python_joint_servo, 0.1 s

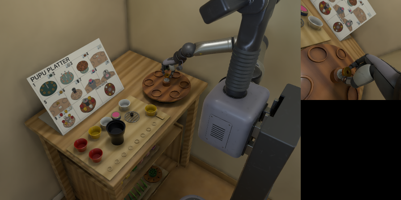R joints 87 84 75 107 67 38 -151, 490 -327 110, 1 1 -100, 100 9 1, 13, tips 13 21 104, 13 56 105, 5 38 53, -8 36 47. Torso joints 811. Base. Camera -109 624 975, 44 -59 -68, -80 -60 0
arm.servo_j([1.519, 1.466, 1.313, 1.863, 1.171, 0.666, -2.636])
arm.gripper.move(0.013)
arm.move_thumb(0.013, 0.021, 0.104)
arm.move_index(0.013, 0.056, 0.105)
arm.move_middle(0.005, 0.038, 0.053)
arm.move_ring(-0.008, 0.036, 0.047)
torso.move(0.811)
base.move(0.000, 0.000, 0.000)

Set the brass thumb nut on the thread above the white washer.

arm.servo_j([1.507, 1.457, 1.302, 1.857, 1.151, 0.645, -2.618])
arm.gripper.move(0.000)
arm.move_thumb(0.014, 0.035, 0.101)
arm.move_index(0.015, 0.042, 0.101)
arm.move_middle(0.005, 0.037, 0.054)
arm.move_ring(-0.008, 0.035, 0.047)
